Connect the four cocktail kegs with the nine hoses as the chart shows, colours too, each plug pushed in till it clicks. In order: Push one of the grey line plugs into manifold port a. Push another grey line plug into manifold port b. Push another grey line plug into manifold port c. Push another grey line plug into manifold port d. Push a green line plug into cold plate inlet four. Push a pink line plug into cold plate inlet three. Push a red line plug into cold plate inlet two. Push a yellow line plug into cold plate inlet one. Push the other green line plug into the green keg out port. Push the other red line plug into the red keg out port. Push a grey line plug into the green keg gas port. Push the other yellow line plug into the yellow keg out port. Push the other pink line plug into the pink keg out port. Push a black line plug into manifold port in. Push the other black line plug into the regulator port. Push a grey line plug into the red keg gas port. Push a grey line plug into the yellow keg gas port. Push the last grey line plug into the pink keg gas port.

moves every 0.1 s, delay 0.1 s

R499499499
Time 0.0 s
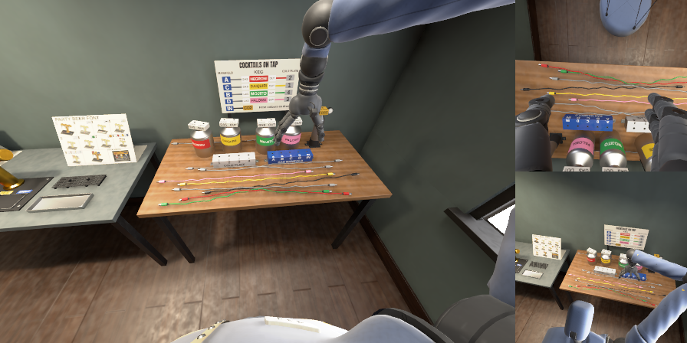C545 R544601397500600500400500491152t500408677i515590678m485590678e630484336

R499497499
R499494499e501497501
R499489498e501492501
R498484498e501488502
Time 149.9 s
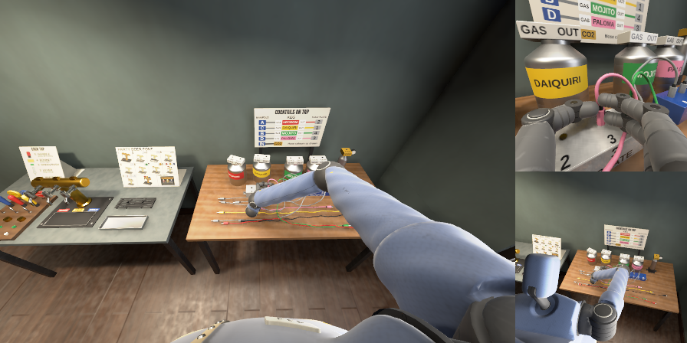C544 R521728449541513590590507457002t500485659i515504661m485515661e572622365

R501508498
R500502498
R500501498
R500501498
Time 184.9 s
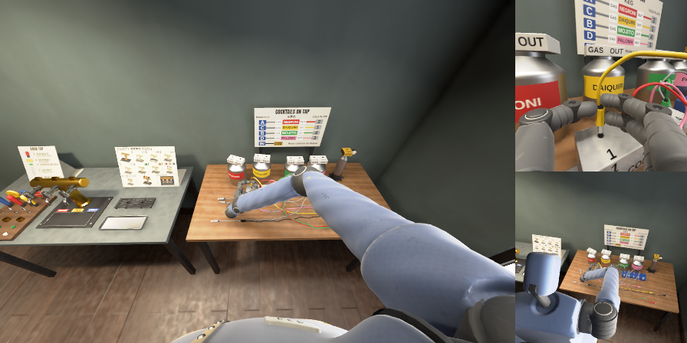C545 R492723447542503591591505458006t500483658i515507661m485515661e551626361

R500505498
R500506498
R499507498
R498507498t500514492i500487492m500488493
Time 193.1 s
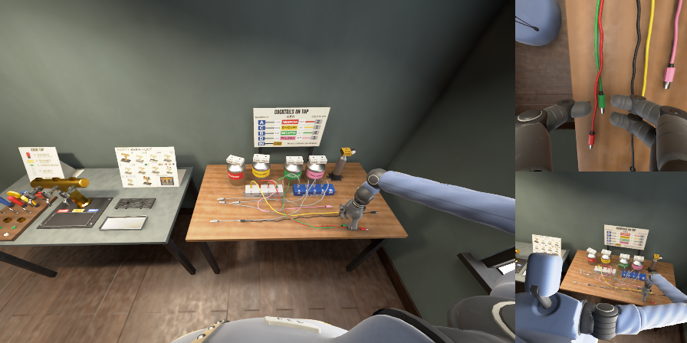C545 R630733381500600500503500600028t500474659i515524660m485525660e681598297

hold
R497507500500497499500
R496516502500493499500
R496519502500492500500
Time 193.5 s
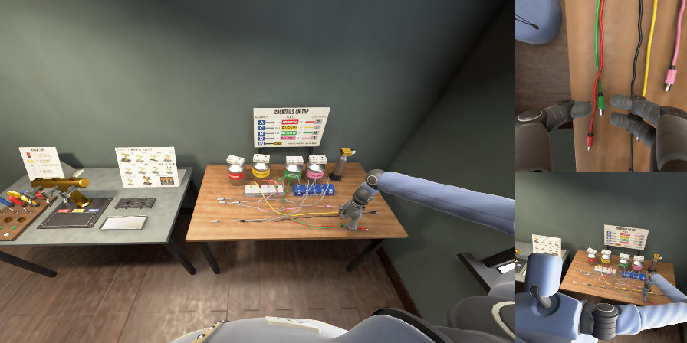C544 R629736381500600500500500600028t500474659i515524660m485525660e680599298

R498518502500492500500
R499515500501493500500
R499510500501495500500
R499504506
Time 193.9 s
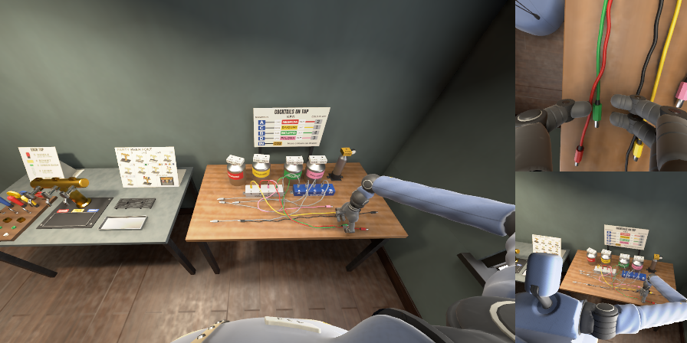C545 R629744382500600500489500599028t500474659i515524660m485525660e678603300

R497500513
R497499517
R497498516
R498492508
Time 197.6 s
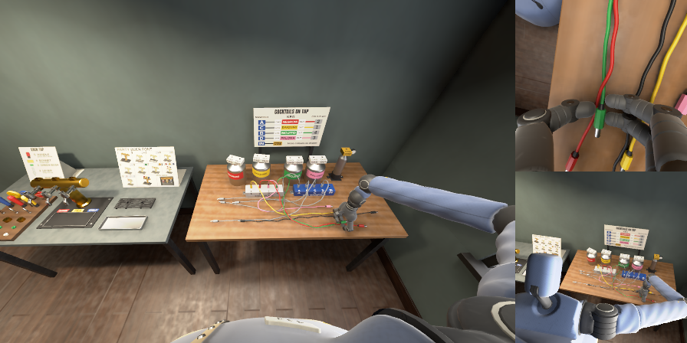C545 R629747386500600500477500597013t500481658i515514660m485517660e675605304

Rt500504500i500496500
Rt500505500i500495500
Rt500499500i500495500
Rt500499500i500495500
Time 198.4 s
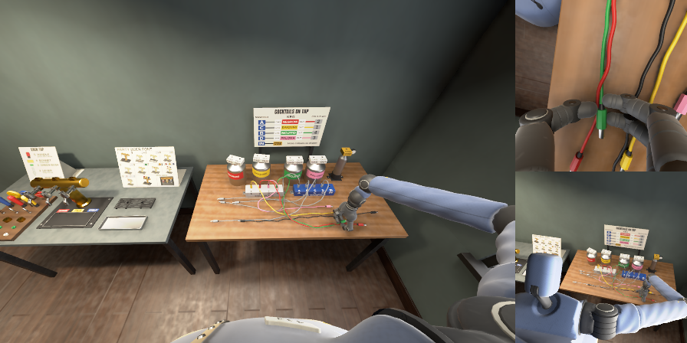C545 R628747386500600500477500597008t500484658i515510660m485518659e675605304

R499490499i500488493
R499483499i500488493
R499478499t500512494i500490495m500490496
R499481499t500510495i500491496m500491497
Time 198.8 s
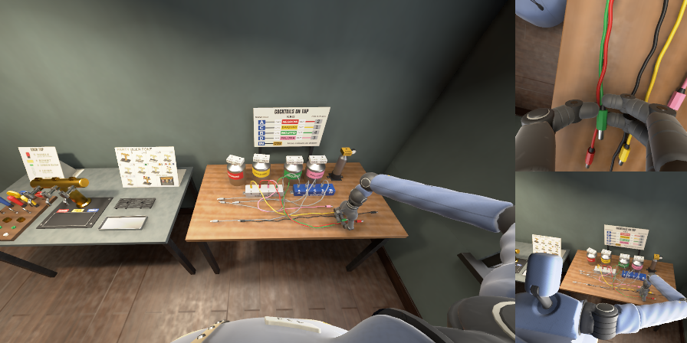C545 R628744385500600500478500597006t500486657i515510659m485518659e676604303

R499490499
hold
hold
hold
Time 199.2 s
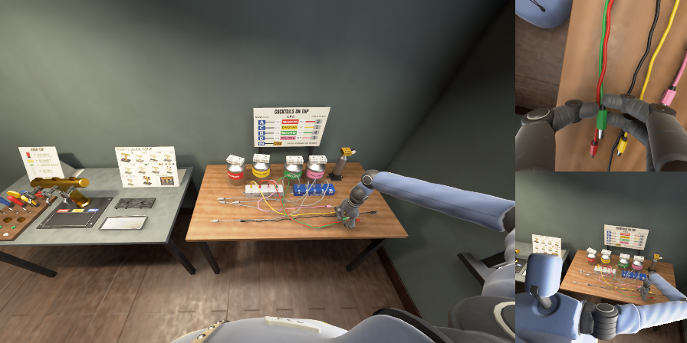C545 R628739386500600500477500597006t500486658i515510660m485518660e677602302

hold
R499501492500504500500
R499505485500508500500
R499509482500511500500
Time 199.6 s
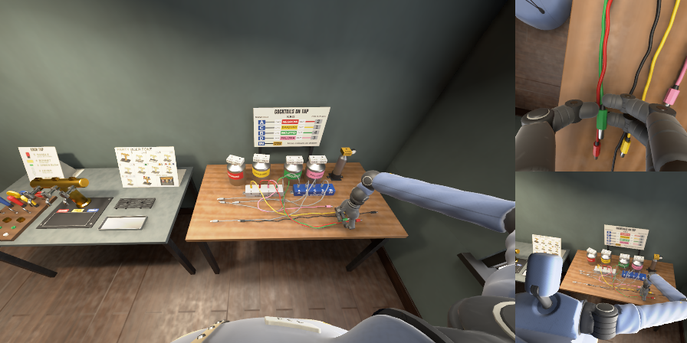C545 R628740383500600500482500598006t500486658i515510660m485518660e678602301

R499511483500512500500
R500511488500510500500t500512493i500490494m500489495
R500509493500507500500t500511494i500490495m500490495
R499504498
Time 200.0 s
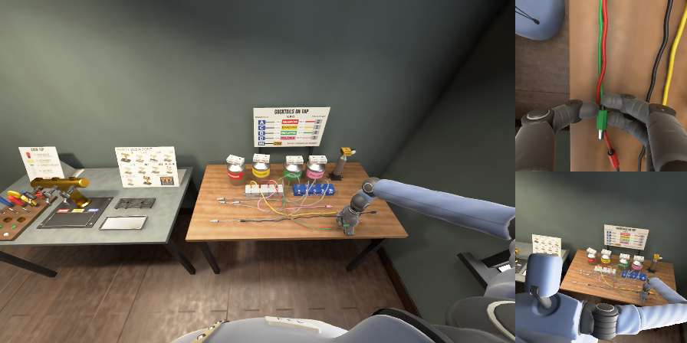C544 R628745378500600499497501600006t500486658i515510660m485518660e679604298

R499501499501501500500
hold
R499498498
hold
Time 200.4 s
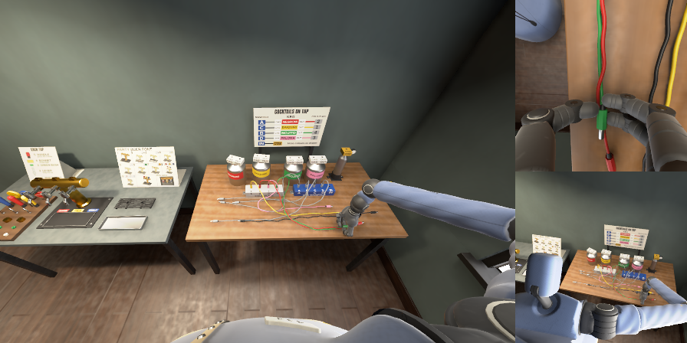C545 R628746378500600500499500600006t500486658i515510660m485518660e679604298

Rt500509495i500492495m500491496
Rt500502498i500500498m500497498
Rt500493500i500510499m500503499
Rt500489501i500513500m500506500
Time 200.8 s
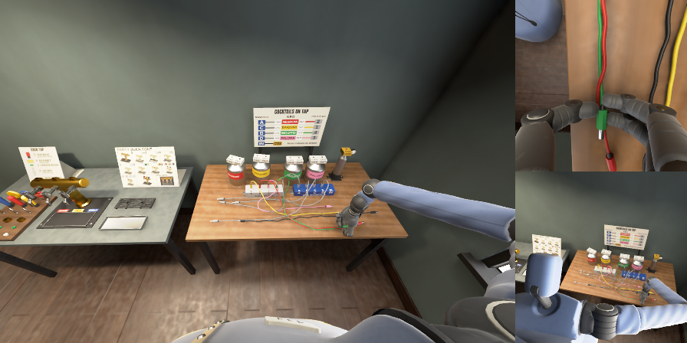C545 R628746378500600500499500600007t500485658i515511660m485518660e679604297

Rt500489501i500513500m500506500
Rt500493501i500508501m500505501
Rt500498500i500503500m500502500
hold
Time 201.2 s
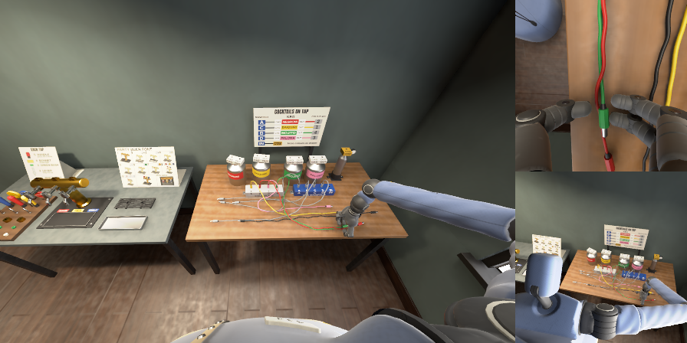C545 R628746378500600500499500600028t500474659i515524660m485524660e679604297

hold
hold
R499494499500501500500
R499486499
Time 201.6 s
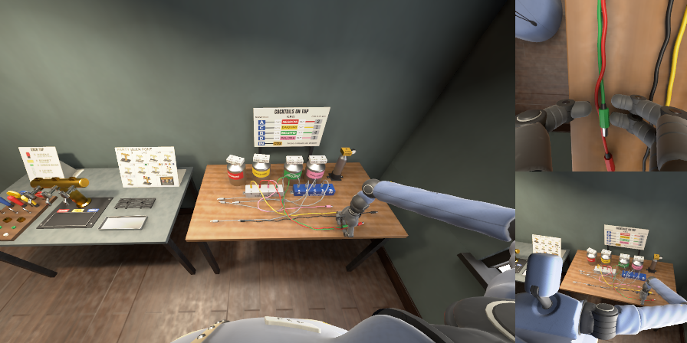C545 R628746378500600500499500600028t500474658i515524660m485524660e679604297

R503479499500502500500
R511474498500504500500
R521476496500505500500e509483493
R531482494500506500500
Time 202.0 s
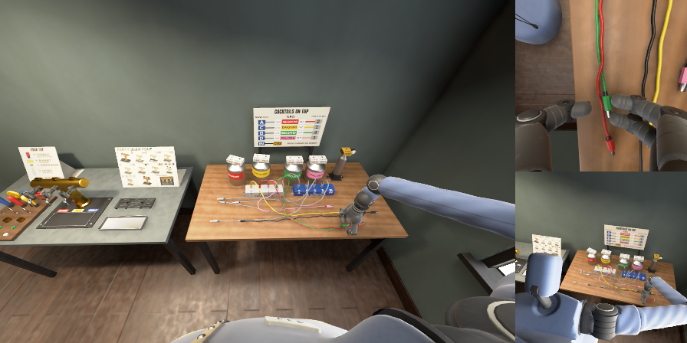C545 R631739377500600500503500600028t500474658i515524660m485524660e681600295

R537489494500506500500
R536494494500506500500
R530496495500505500500
R524497495
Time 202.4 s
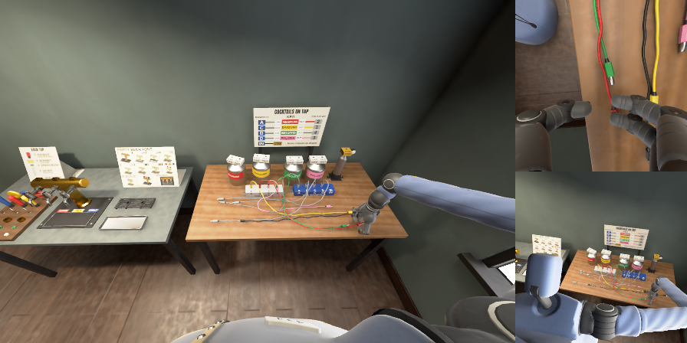C544 R647734375500600500513500599028t500474658i515524660m485524660e686593289

R515498497500502500500
R507498498
hold
hold
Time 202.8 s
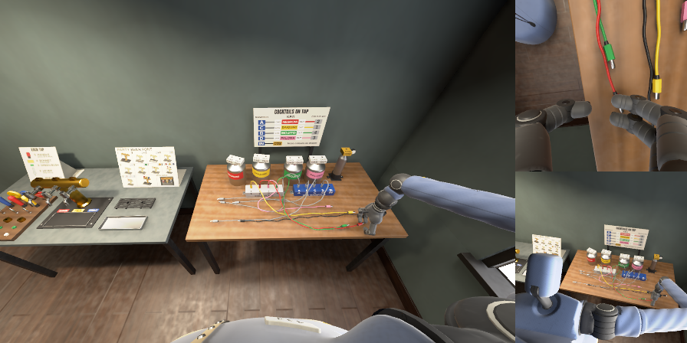C544 R653734374499600500515500599028t500474658i515524660m485524660e687591287

hold
hold
R499500507500489499500
R499501515500478499500
R499501518500474500500
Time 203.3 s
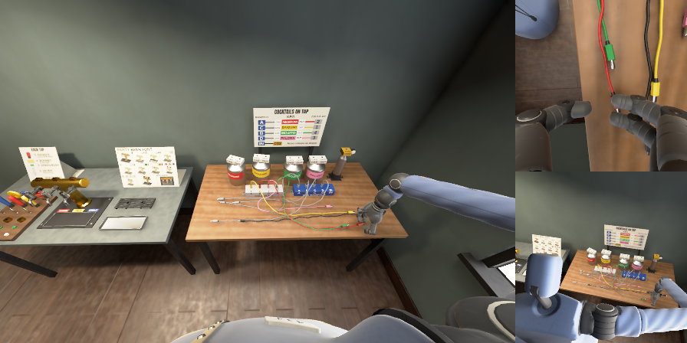C544 R653734376500600500509500600028t500474658i515524660m485524660e687592288

R499500516500477500500
R500499508500486499500
R499498502
hold
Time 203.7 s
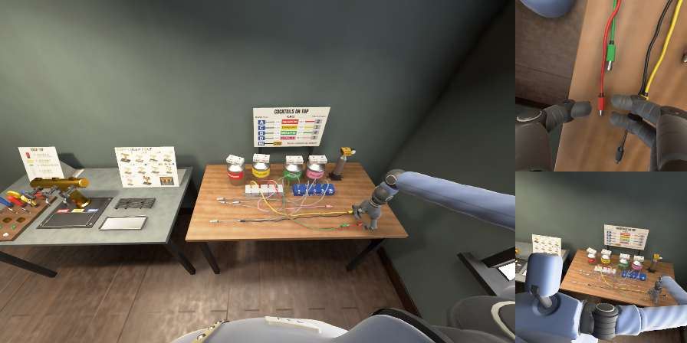C545 R653735382500600500477500597028t500474658i515524660m485524660e684594292

hold
hold
hold
hold
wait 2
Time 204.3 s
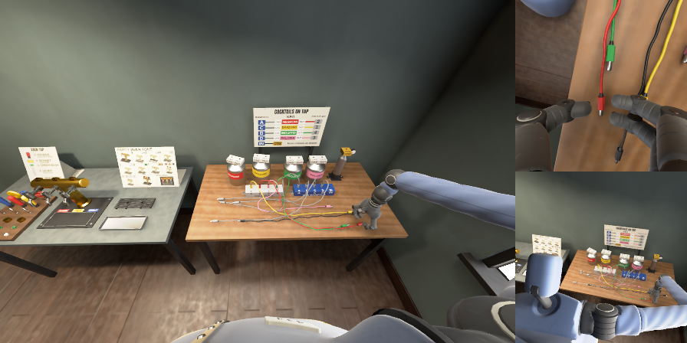C545 R653735382500600500477500597028t500474658i515524660m485524660e684594292

hold
R499508500500498500500e496504506
R498518500500497501500
R498522500500497501500
R499521499500497500500
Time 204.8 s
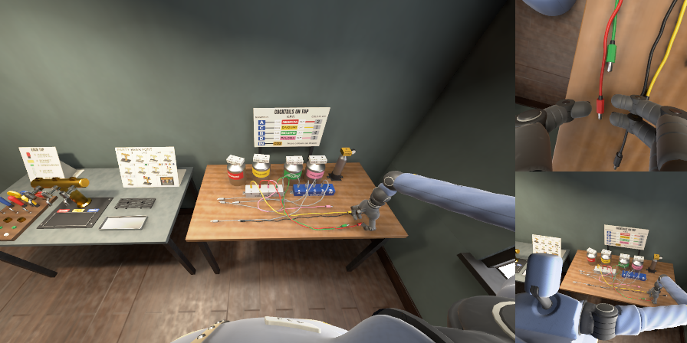C544 R653738383500600500475500597028t500474658i515524660m485524660e683596294

R499516499500497500500
R499511499501498500500
R500505499
hold
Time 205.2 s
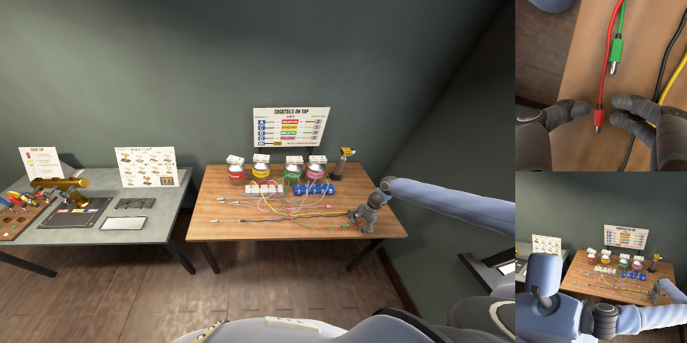C545 R653747383499600500471500596028t500474658i515524660m485524660e681600296

Ri500500501m500500501
Rt500500501
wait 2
Rt500505501i500495501m500496501
Rt500505500i500495500
Rm500495500
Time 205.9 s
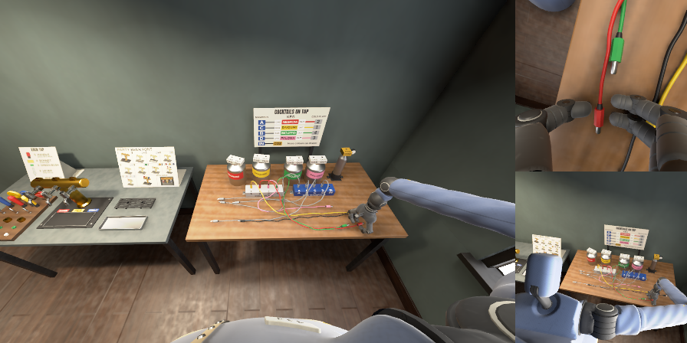C544 R653747383499600500471500596027t500474658i515524660m485524660e681600296

Rt500503500i500495500m500495500
Ri500495500m500495500
Rt500502500m500495500
Rt500503500i500495500m500496500
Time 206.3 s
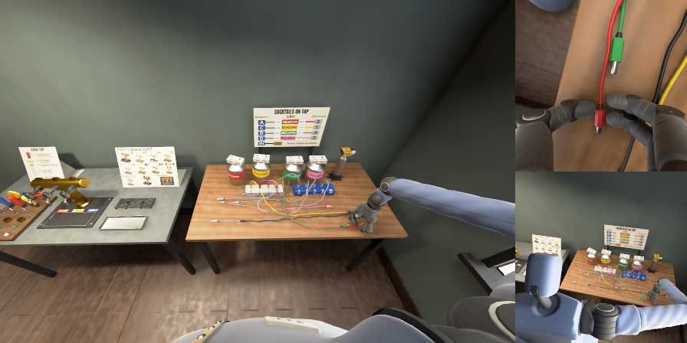C544 R653747383499600500471500596015t500480658i515517660m485518660e681600296

Rt500503500i500496500m500496500
Rt500498501i500496501m500501501
Ri500496501
Ri500495500
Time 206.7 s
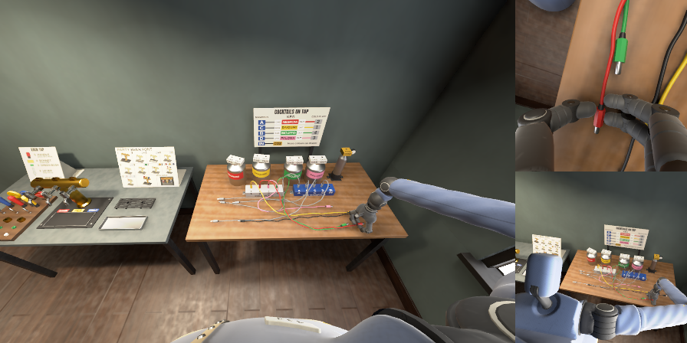C544 R653747383499600500471500596010t500481658i515513660m485515660e681600296

Ri500495500
Ri500495500m500501500
Ri500495500
Ri500495500
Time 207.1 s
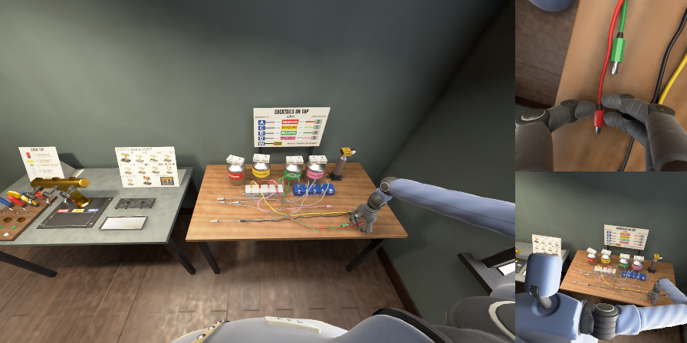C544 R653747383499600500471499596010t500479658i515509660m485516660e681600296

Ri500495500
Rt500507497i500496497m500495498
Rt500514494i500492495m500490496
Rt500519490i500488492m500486493
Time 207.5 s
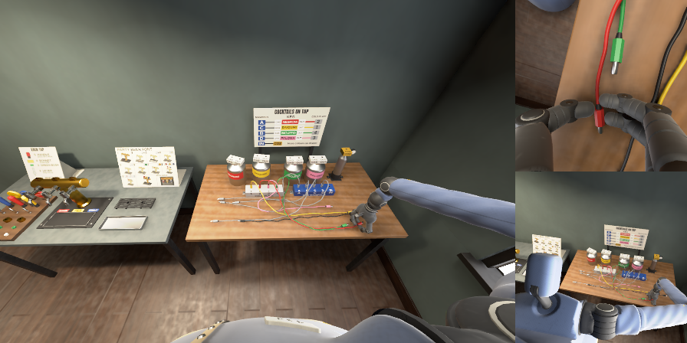C545 R653747383499600500471500596009t500479658i515506660m485516660e681600296

Rt500517491
R499496498
R499491498i500487493m500486494
R499484499t500514492i500488493m500487494
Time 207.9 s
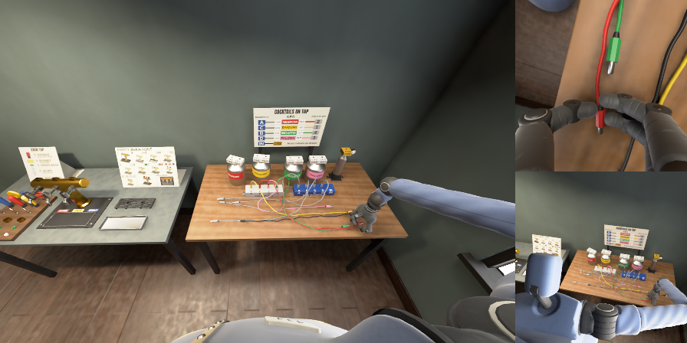C545 R653747383499600500471500596005t500483657i515506659m485515659e681600296

R500478499t500511495i500491495m500489496
R499480498m500489495
Ri500490495
R499497499t500512494
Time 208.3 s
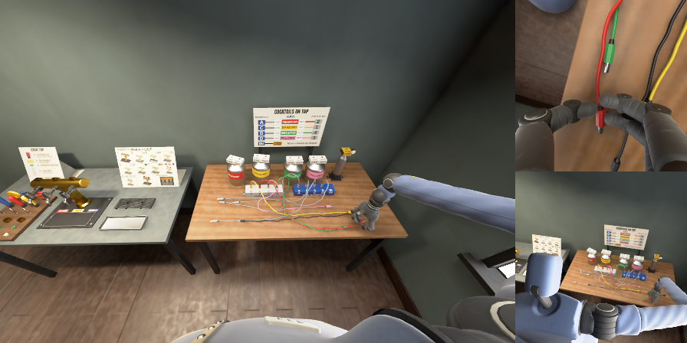C545 R653740383499600501471499596005t500483658i515506660m485516660e683596294

hold
hold
hold
hold
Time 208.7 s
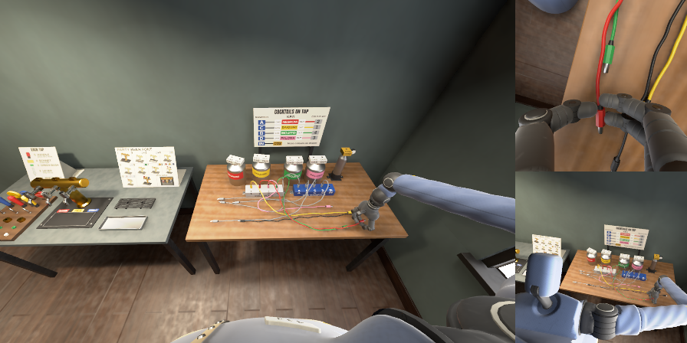C545 R653740383499600500471500596005t500483658i515506661m485516660e683596294

hold
hold
R500498499
hold
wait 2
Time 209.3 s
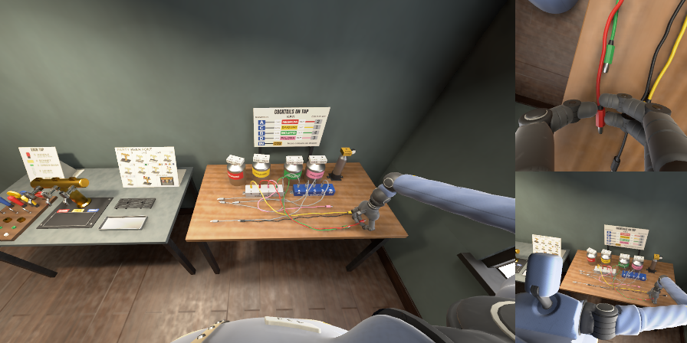C545 R653740383499600500471500596005t500483658i515506661m485516660e683596294

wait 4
R496485498500501500500
R492473499500503500500
R489468508500506500500t500513493i500489493m500488494
R487474518500507500500e494498515
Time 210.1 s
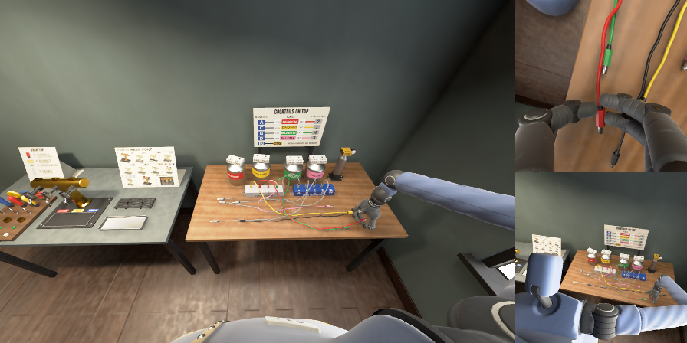C545 R651734382499600500473499596005t500483658i515506661m485516660e684594292

R494499520499508499500t500514493i500488493m500487494
R503525517499508499500t500512494i500490494m500488495
R506535508500507500500t500513493i500489493m500487494
R506531502501505500500t500514492i500488492m500486493
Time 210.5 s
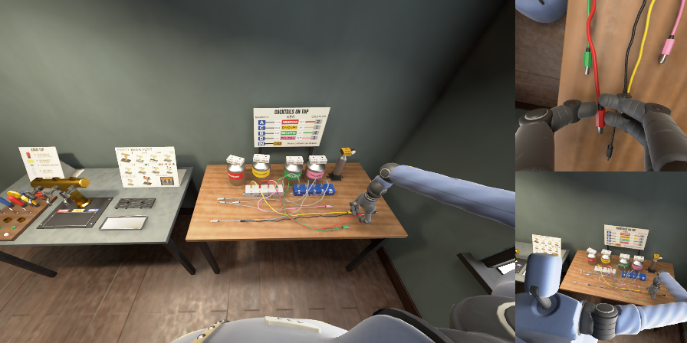C544 R650734391500600499484501599005t500483658i515506661m485516661e681597299

R503523498501504500500t500516491i500486491m500484492
R501515498t500517490
R499507498501501499500
Rt500515491m500485492
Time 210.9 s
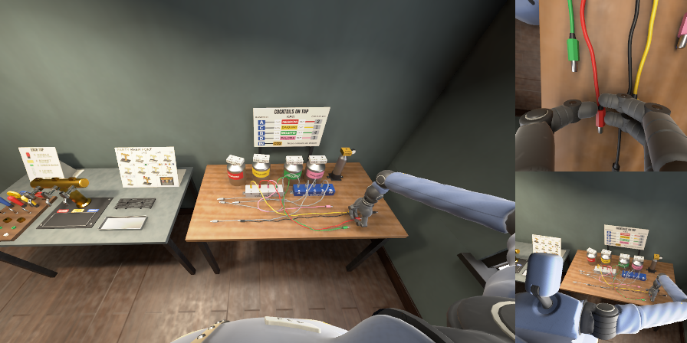C545 R651745391499600500490500600004t500484658i515505661m485515661e677602301

R499499499t500514492i500488492m500486493
Rt500512493i500490493m500488494
hold
R499498499
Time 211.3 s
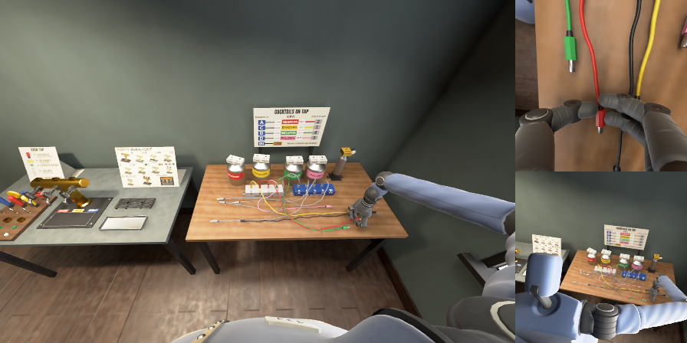C545 R651746391500600500490500600004t500484658i515505661m485516661e677603301

hold
Rt500508495i500495495m500492495
Rt500499499i500508498m500501498
Rt500491502i500515499m500507499
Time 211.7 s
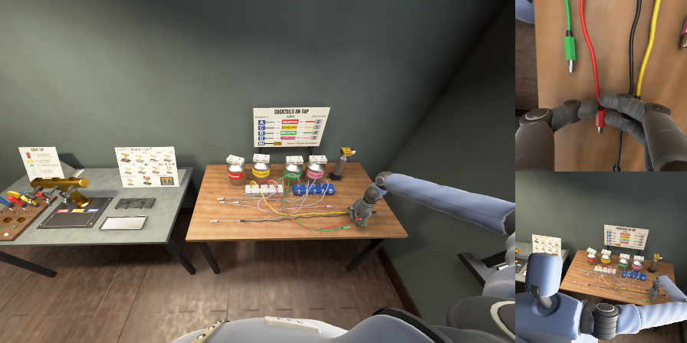C545 R651746391500600500490500600005t500484658i515506661m485516661e677603301

Rt500490502i500516499m500508499
Rt500491500i500515500m500508500
Rt500497499i500507500m500504500
Ri500503501
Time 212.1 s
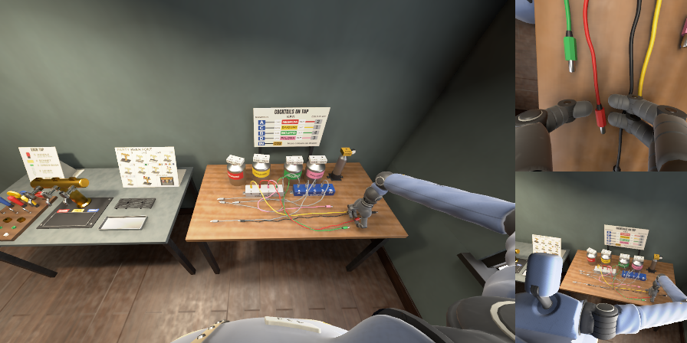C545 R651746391500600500490500600026t500474660i515522659m485523660e677603301

hold
hold
R499497499i500499500
R499490499
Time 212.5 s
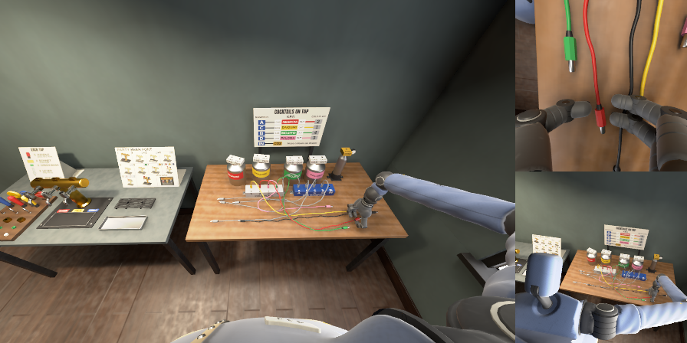C545 R651746391500600500490500600028t500474658i515525660m485524660e677603301

R499482499
R499476499
R499474499
R500476499e503489502
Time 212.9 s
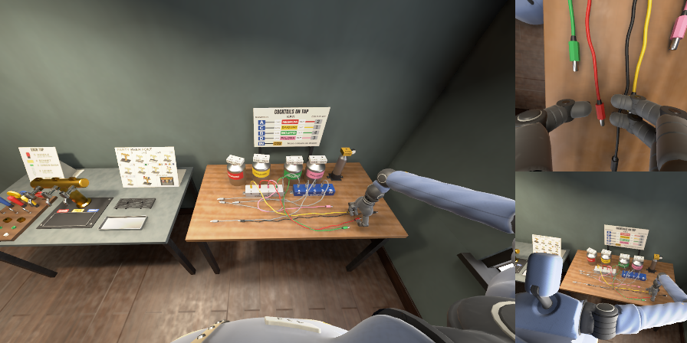C545 R651740391500600501490499600028t500474658i515524660m485524660e679600299

R498481499
R499488499
hold
hold
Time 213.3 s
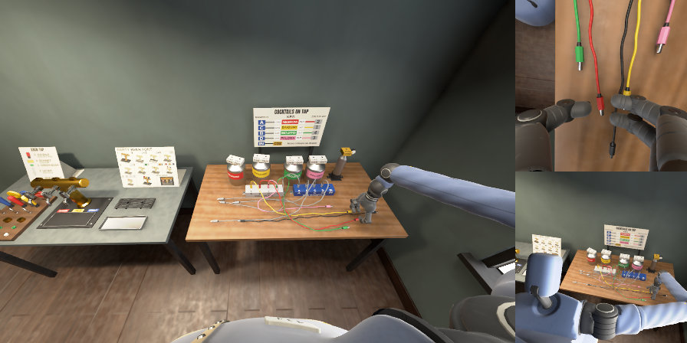C545 R651733391500600501490500600028t500474658i515524660m485524660e681596298

hold
hold
R490498493
R479499487500499500500
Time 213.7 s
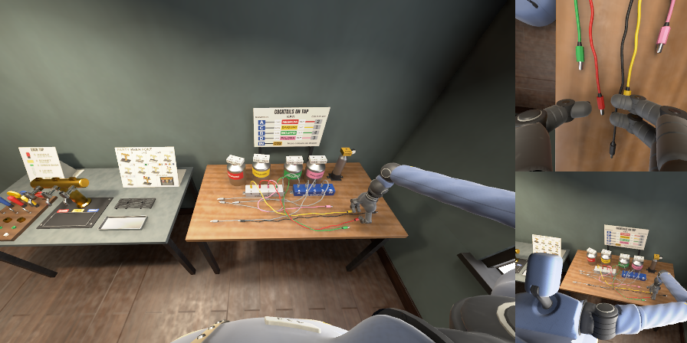C545 R651733391500600500491500600028t500474658i515524660m485524660e681596298

R471500482500498500500
R467501480500497500500
R467501479500497500500
R468501481500497500500
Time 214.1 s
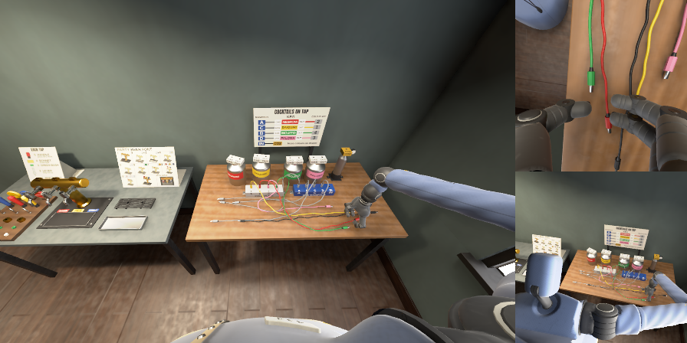C545 R638733383500600501487499599028t500474658i515524660m485524660e682596296

R474501484
R480500487499499501500
R489499493
hold
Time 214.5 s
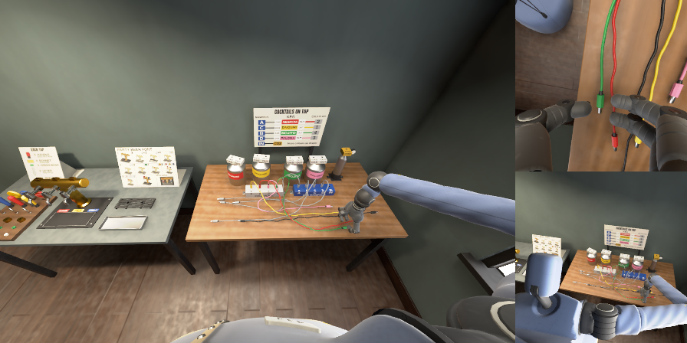C545 R629734377500600500485500599028t500474658i515524660m485524660e682598296

R499498499500500500500
hold
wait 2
R499509500
R499519500
